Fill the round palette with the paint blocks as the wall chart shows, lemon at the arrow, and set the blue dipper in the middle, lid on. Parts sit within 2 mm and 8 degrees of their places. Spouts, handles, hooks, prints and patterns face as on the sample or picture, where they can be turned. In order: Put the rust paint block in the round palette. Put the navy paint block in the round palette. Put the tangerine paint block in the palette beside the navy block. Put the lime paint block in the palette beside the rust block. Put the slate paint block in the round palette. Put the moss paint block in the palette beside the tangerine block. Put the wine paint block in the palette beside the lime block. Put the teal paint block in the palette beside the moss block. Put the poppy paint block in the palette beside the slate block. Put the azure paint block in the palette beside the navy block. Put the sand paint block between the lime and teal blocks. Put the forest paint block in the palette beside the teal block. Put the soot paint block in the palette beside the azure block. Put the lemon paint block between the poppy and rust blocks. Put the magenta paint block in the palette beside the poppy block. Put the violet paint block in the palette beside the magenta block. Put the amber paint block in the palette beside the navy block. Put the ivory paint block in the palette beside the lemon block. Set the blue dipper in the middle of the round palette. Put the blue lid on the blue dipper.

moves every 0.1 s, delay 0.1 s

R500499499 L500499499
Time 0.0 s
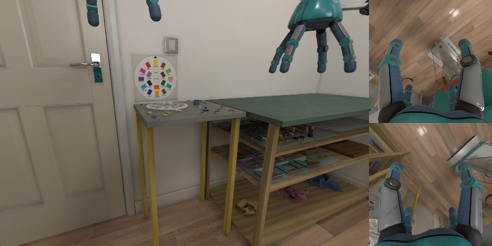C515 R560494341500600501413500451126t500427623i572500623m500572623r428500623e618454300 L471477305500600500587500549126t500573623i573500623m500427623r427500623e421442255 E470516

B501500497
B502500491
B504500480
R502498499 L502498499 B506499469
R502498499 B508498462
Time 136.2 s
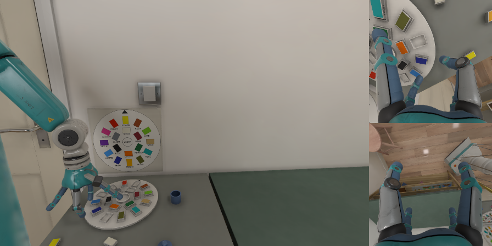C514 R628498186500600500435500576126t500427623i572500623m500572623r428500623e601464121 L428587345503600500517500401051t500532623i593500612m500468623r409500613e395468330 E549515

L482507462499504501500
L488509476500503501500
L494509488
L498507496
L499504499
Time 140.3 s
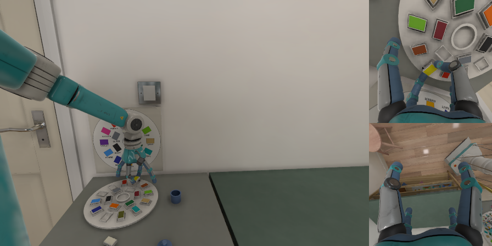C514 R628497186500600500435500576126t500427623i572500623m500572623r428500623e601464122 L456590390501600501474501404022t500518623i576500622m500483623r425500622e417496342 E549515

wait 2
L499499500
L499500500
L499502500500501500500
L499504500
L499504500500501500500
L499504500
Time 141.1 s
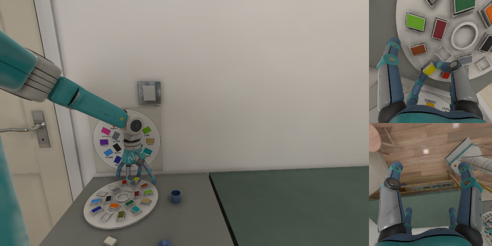C514 R628497186500600500435500576126t500427623i572500623m500572623r428500623e601464122 L455591391501600501473501404022t500518623i576500622m500483623r425500622e418498342 E549515

L500503499
L500501499
hold
hold
Lt500495498m500507498
Lt500501500m500501500
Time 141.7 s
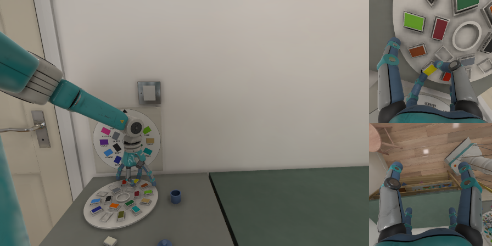C514 R628497186500600500435500576126t500427623i572500623m500572623r428500623e601464121 L455592391501600501472501404022t500518623i576500622m500482623r425500622e418498342 E549515

Lt500502500m500499500
Lt500503500m500498500
Lt500503500m500496500
Lt500507500i506500497m500492500r494500497
L500496500t500511500i513500493m500488500r487500493
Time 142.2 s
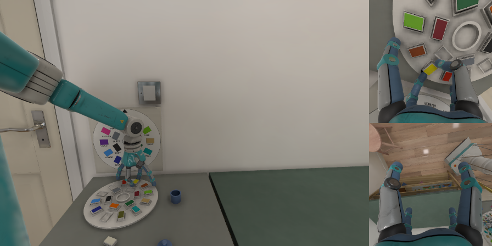C514 R628497186500600500435500576126t500427623i572500623m500572623r428500623e601464121 L455592391501600500472501404032t500523623i576500621m500478623r424500621e418498342 E549515

L500493500t500509500i514500492r487500493
L500487499t500507500i512500492r486500491
L500483497t500502500i509500493r490500493
L500485489i507500494r493500494
L502491478500499500500r496500496
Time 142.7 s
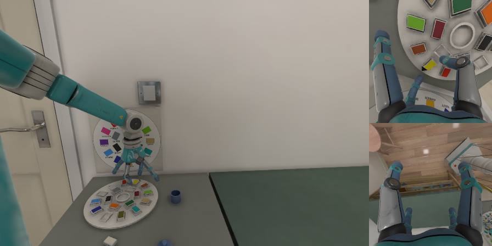C514 R628497186500600500435500576126t500427623i572500623m500572623r428500623e601464121 L455587390501600501472501404051t500532623i592500612m500468623r407500611e415493342 E549515

L503496462r497500498
L504499449499499500500
L505499440499498500500
L506499437500498500500
L506499436500498500500
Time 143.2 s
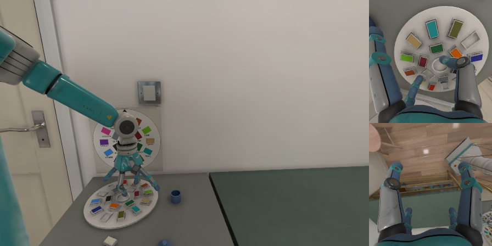C514 R628497186500600500435500576126t500427623i572500623m500572623r428500623e601464122 L457586365500600500475500403051t500532623i596500609m500468623r403500608e406485339 E549515

L507499436499498500500
L507499435499498500500
L506500437500498500500
L505503445500498500500
L505506455
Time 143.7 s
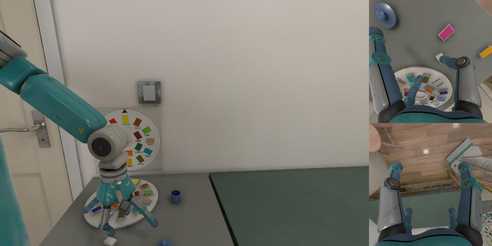C514 R628497186500600500435500576126t500427623i572500623m500572623r428500623e601464122 L461586330500600500478500402051t500532623i596500609m500468623r404500608e404489337 E549515

L503509471499499500500
L501510486
L500507494
L500503498
hold
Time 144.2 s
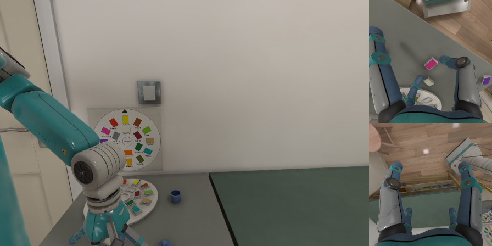C514 R628497186500600500435500576126t500427623i572500623m500572623r428500623e601464122 L462591319500600499479499402051t500532623i596500609m500468623r404500608e404496336 E549515

hold
hold
L499501500t500495500m500506500
L499503500
L499507499500501500500t500495500
L500509499t500495500m500506500
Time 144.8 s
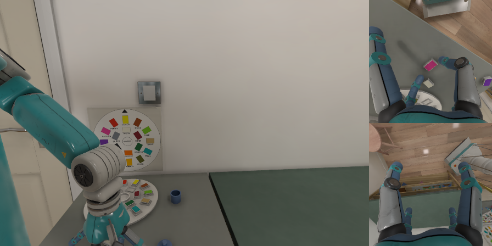C514 R628497186500600500435500576126t500427623i572500623m500572623r428500623e601464122 L462592319500600499479499402042t500528623i596500609m500472623r404500608e405497336 E549515

L500507499t500495500m500506500
L500504500t500495500m500506500
Lt500495500m500506500
Lt500495500m500506500
Lt500495500m500506500
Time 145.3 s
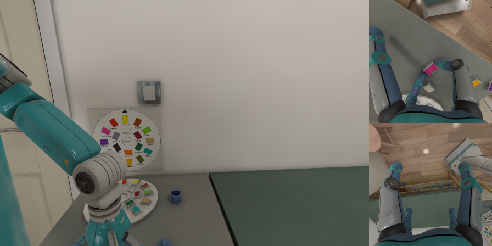C514 R628497186500600500435500576126t500427623i572500623m500572623r428500623e601464122 L462595319500600500478500402028t500521623i596500609m500480623r404500608e405499336 E549515

Lt500495500m500506500
L499497498t500497499m500505498
L499494498t500494497i498500502m500510495r502500502
L499487500t500491495i495500504m500515492r505500504
L499480502500499500500
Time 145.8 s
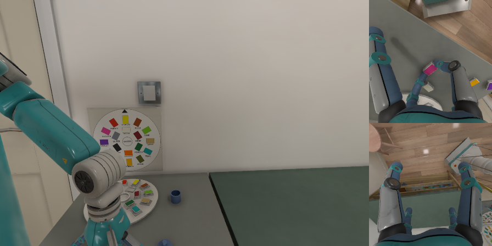C514 R628497186500600500435500576126t500427623i572500623m500572623r428500623e601464122 L462593319500600499478499402023t500519624i595500609m500482623r404500609e404497336 E549515

L496479509500496499500t500489495i495500504r505500504
L492483520500492500500i495500504r505500504
L486490535500485500500i495500504r505500504
L481496547500479500500t500490495i494500504r506500504
L477499555500475500500i494500504r506500504
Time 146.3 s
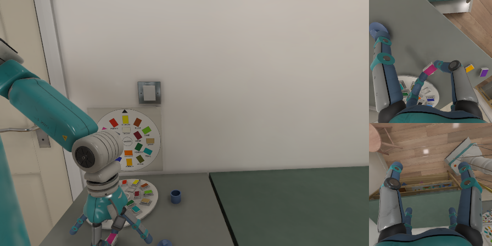C514 R628497186500600500435500576126t500427623i572500623m500572623r428500623e601464122 L457586331501600499496499400022t500518623i588500615m500483623r412500615e401484336 E549515

L476499558500474500500i494500504r505500503
L476499559501474500500i494500503r505500503
L475499560501474500500
L476499558500475500500i496500502r504500502
L477499556500475500500i496500502
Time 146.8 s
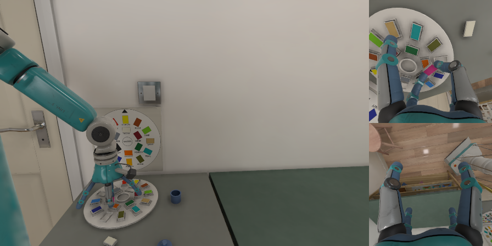C514 R628497186500600500435500576126t500427623i572500623m500572623r428500623e601464122 L444586363501600500543499410022t500518623i579500620m500483623r419500619e401481336 E549515

L479502550501478500500
L483504540501482500500i497500501r502500501
L488506526501488500500
L493506513500494500500
L498504504
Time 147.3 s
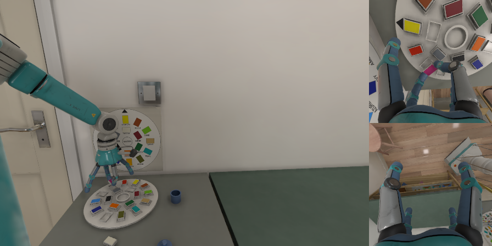C514 R628497186500600500435500576126t500427623i572500623m500572623r428500623e601464121 L436589384501600500570499429022t500518623i575500622m500483623r422500621e405489337 E549515

L500502501
L499500500501500501500
hold
hold
hold
